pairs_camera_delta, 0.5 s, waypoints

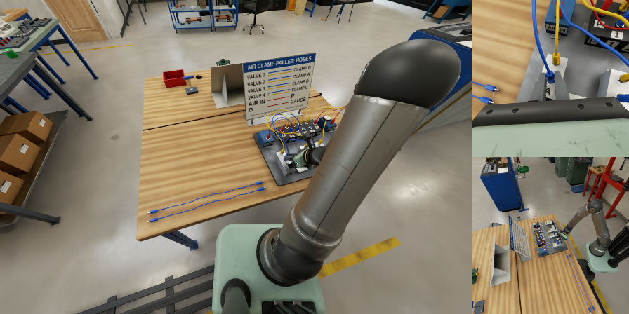R 252 -1 756, -39 1 92, 80 -49 34, 14. Base. Head 0 55. Camera 714, 0 -58 -82

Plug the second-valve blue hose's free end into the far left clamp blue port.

position x=+0 y=+7 z=+10 rotation rx=+0.1 ry=-0.1 rz=+0.0 grip=-14 | base forward=+0 left=+0 turn_left=+0.0
